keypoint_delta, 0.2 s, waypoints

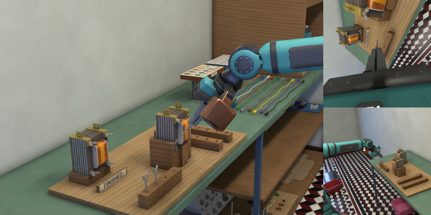R 81 436 1203, -59 78 19, 80 60 2, 2. Base. Camera 653, -1 31 95, 100 3 0

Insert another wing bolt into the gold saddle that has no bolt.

R564541510461444521448442533 B500500500
